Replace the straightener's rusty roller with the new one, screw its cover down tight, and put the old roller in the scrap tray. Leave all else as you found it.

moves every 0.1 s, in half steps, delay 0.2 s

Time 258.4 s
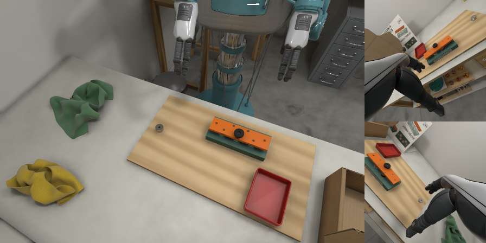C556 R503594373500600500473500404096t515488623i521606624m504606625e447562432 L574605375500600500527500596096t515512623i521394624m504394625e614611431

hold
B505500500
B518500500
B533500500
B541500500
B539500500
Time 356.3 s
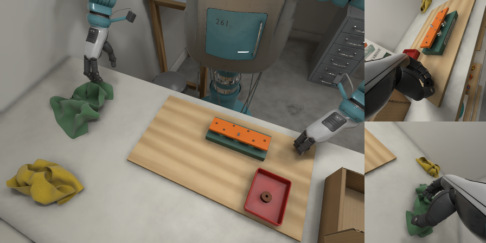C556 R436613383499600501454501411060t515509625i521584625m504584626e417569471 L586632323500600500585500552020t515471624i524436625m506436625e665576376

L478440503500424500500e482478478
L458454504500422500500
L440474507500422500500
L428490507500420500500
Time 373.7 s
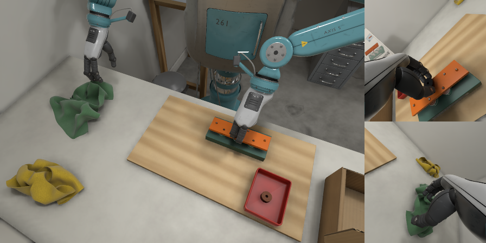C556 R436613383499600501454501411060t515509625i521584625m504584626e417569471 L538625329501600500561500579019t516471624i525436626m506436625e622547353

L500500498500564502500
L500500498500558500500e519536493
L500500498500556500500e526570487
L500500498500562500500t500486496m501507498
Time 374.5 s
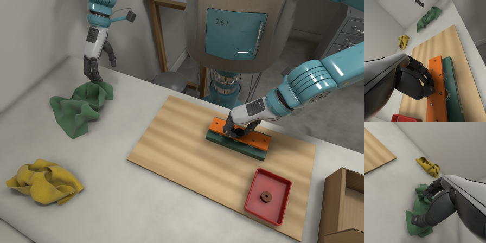C556 R436613383499600501454501411060t515509625i521584625m504584626e417569471 L538625329501600500600499490020t515471624i524436626m507436625e625564351

L500502500498612500500
L500502500498614500500
L500502498500614500500e368508506
L500502498500612498500
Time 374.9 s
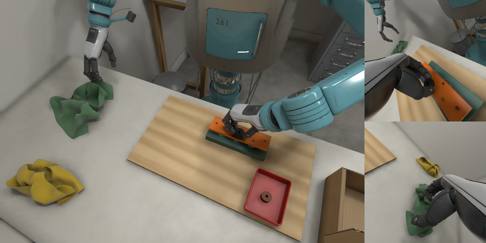C556 R436613383499600501454501411060t515509625i521584625m504584626e417569471 L538625329499600500566501425020t515471624i524437625m507436625e606571348

L498500500497580497500
L500500500497536497500
L500500500
L500500500498502499500t500484496i499507498m499506498
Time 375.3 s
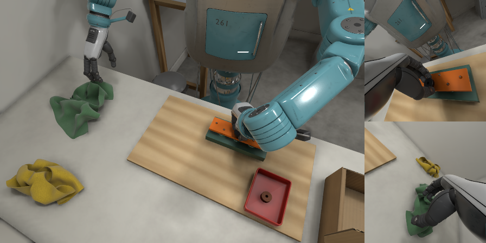C556 R436613383499600502454501411060t515509625i521584625m504584626e417569471 L538625329499600501505501400020t515472624i524437625m507437625e587572351

Lt500488497i499505499m499504499
hold
L500500500500498498500t500494499i499503499m500502499
L500500500500494498500t500501500i500500499m501500500
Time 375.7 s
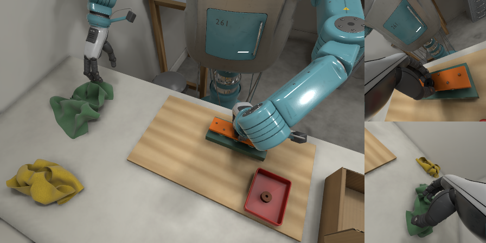C556 R436613383499600501454501411060t515509625i521584625m504584626e417569471 L538625329499600501504501400020t515472624i524437625m506436625e586571351

L500500500498486500500i500499500m501499500
L500500500498474500500t500501500i500498500m501498500
L500502500500444500500t500502500i500498500m500498500e563496487
L500502498500412500500t500504500i500496500m500496500
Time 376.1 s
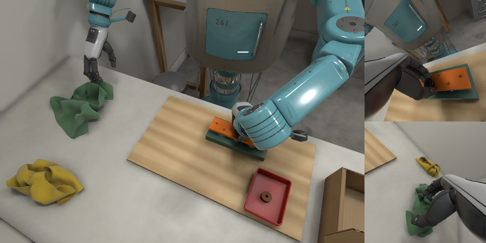C556 R436613383499600501454501411060t515509625i521584625m504584626e417569471 L538625329500600500511500401023t515474625i524436625m507435625e590571350

L502500500500392500500t501504500i500495500m500496500e626492492
L502498500500386502500t501502500
L502498500500386502500e616474511
L500498500500386502500e593452516
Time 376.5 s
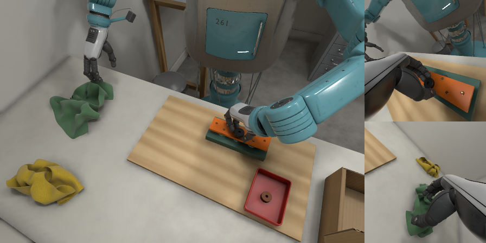C556 R436613383499600501454501411060t515509625i521584625m504584626e417569471 L538625329501600499569499428031t515477625i524431625m507431625e613570348

L500498502500400502500e562438518
L500498502499420504500
L500500500499432502500
L500500500500436502500
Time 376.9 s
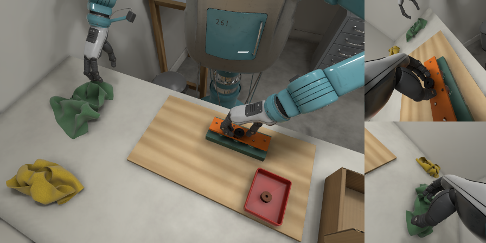C556 R436613383499600501454501411060t515509625i521584625m504584626e417569471 L538625329501600500600499496032t515477625i524430625m507430625e627558352

L500500502500438500500e486446510
L500500502500440500500
L498498500500440502500
L498500499500434502500
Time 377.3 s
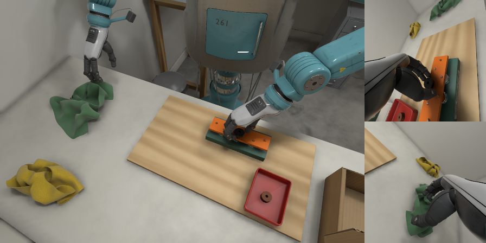C556 R436613383499600501454501411060t515509625i521584625m504584626e417569471 L539625330501600499591499541032t515477625i524430625m507430625e625547354

L498500499500418500500
L500498498500402500500e442502490
L500498500500392500500
L500500500500388500500e403496493
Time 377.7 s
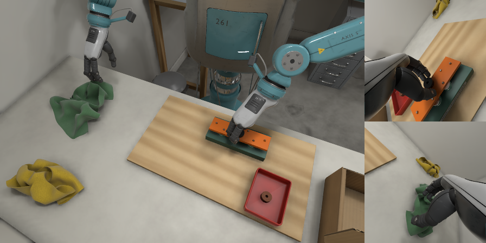C556 R436613383499600502454501411060t515509625i521584625m504584626e417569471 L538625329501600500557499582032t515477625i524430625m507430625e618548352

L500500500500386500500
L498500500500384498500e400508504
L499502502500384498500
L499500502500386498500
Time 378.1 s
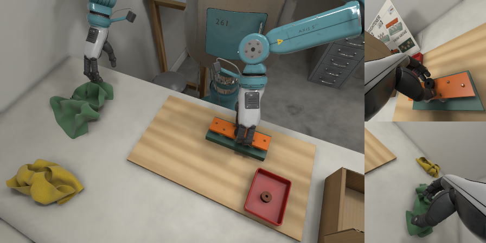C556 R436613383499600502454501411060t515509625i521584625m504584626e417569471 L538625329499600500479500598032t515477625i524430625m507430625e598549352

L500502502501386498500e422538511
L500500502502396500500
L499500502500438500500
hold
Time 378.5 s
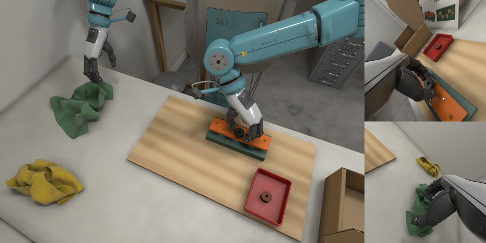C556 R436613383499600502454501411060t515509625i521584625m504584626e417569471 L538625329500600500413500549032t515477625i524430625m507430625e583556353

L500500500500498500500
hold
hold
L500500500500504500500t500494500i500504500m499504500
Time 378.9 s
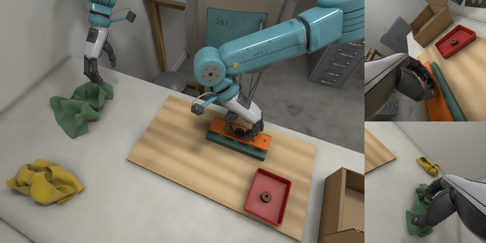C556 R436613383499600501454501411060t515509625i521584625m504584626e417569471 L538625330500600500406500533032t515477625i524430625m507430625e581557354

L500500500500508500500t500493500i500509500m499509500
L502500500500518500500t500493500i500511500m500505500
L502500500500534500500t500494500i500506500m500505500
L500500498500564500500t500495498i499501499m500501499e534470496
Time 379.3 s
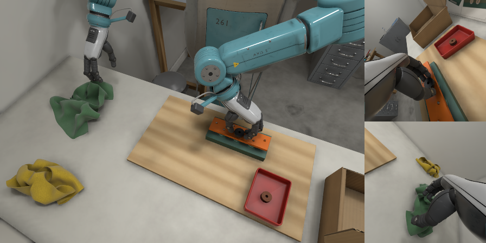C556 R436613383499600501454501411060t515509625i521584625m504584626e417569471 L538625329500600500407500537023t515473625i524434626m506435626e582556353

L498502500500594500500t500488496i499502498m500504498
L500500500500610500500t501483494i498506497m500506496
L500500500500614500500i499507498m500507497e584472492
L500500498500612500500i499508498
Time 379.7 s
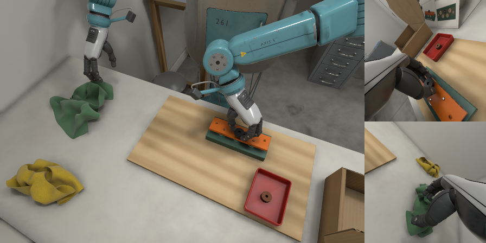C556 R436613383499600501454501411060t515509625i521584625m504584626e417569471 L538625329500600500440500580021t516471624i524435625m506436625e593550352

L500498498500612500500t500485496e598488498
L500498498500614502500
L500498498500612502500e593502508
L500498500500600502500
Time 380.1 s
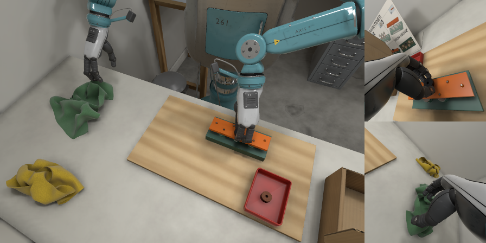C556 R436613383499600501454501411060t515509625i521584625m504584626e417569471 L538625329501600500519500598020t516471624i524436625m506436625e613548351

L500500500502588500500e540484513
L500500500502578500500
L498500500500568500500
L498500499500560502500e518522498
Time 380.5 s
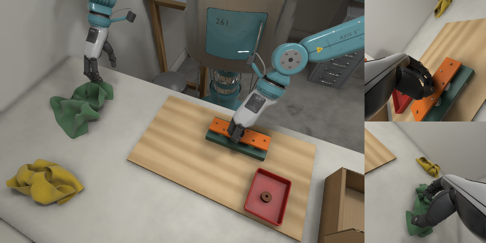C556 R436613383499600501454501411060t515509625i521584625m504584626e417569471 L538625329501600500579499562020t516471624i524436625m506436625e623546354

L498498499500558502500e524556490
L498500499500560500500e521578487
L500500500500568500500
L500500500500576500500
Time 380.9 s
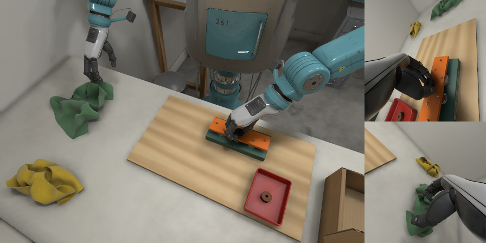C556 R436613383499600501454501411060t515509625i521584625m504584626e417569471 L538625329500600500598500522020t515471624i524437625m506436625e627555352

L498500500500584500500
L498500500500598500500
L498500500500610500500e406532486
L498500500500614500500
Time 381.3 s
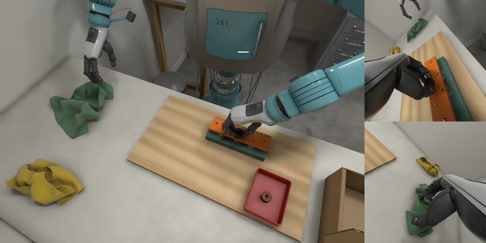C556 R436613383499600501454501411060t515509625i521584625m504584626e417569471 L538625329500600500594500465020t516471624i524436625m506436625e620568349

L498500500500616500500
L500500500500616498500e361502513
L499498502500598498500
L499498502499554496500
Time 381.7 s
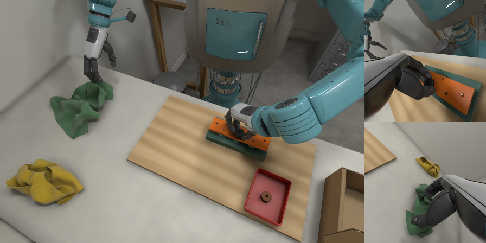C556 R436613383499600502454501411060t515509625i521584625m504584626e417569471 L538625329498600500537501407020t516471624i524436625m506436625e595571349

hold
L500498502500504498500
hold
hold
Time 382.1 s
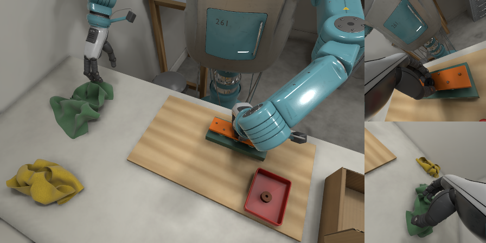C556 R436613383499600502454501411060t515509625i521584625m504584626e417569471 L538625329499600501504501400020t517471624i524436625m506437625e586571351

L500498502498496499500t499490498i499504499m500504499
L500500500498492499500t500498500i500501500m500501500
L500498500500484498500t500501500i500499500m500499500
L500500500500468500500t500501500i500498500m500499500
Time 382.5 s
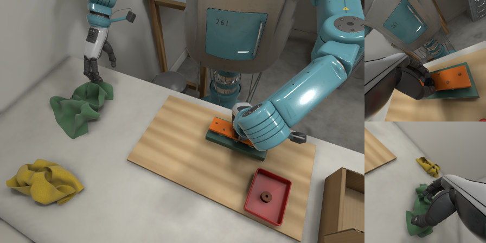C556 R436613383499600501454501411060t515509625i521584625m504584626e417569471 L538625329499600500506500400020t516471625i524436625m506436625e587571351

L500500500500434500500t500502500i500498500m500498500e579496485
L502500500500404500500t500502500i500497500m500497500
L504500501500390500500t500504500i500496500m500495500e628490493
L502500501500386502500i499496500
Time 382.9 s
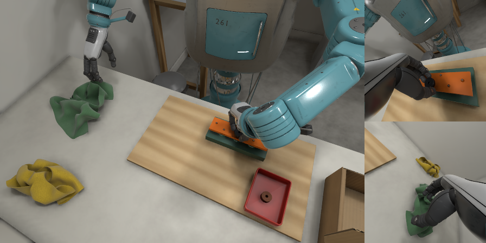C556 R436613383499600501454501411060t515509625i521584625m504584626e417569471 L538625329500600499540499408025t516474625i525434626m506435625e602571348

L500500500500384502500t499502500i499498500e608472513
L500500500500388502500e582446517
L500500500500406502500
L500500502500424502500
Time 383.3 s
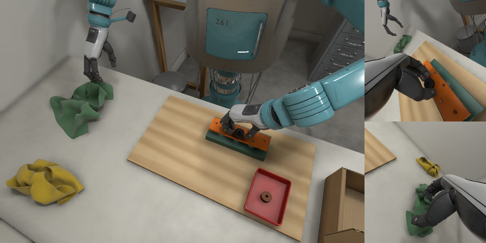C556 R436613383499600501454501411060t515509625i521584625m504584626e417569471 L538625329501600499595499468032t516477625i524430626m506430625e624564350

L500500500500434502500e506428515
L502498501500438502500e493434512
L502498501500440500500e495466505
Re500500498 L500502502500440500500e498500500
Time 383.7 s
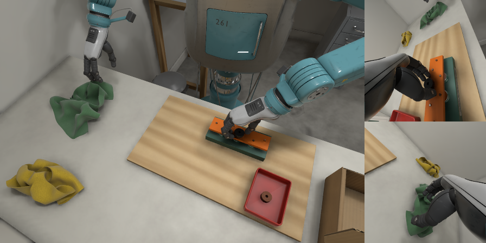C556 R436613383499600501454501411060t515509625i521584625m504584626e417569471 L538625329500600500597500523032t515477625i524430626m506430625e626550353

L498500499500440500500e501524494
L500500498500428500500e489538488
L500500498500406500500
L498498499498390500500
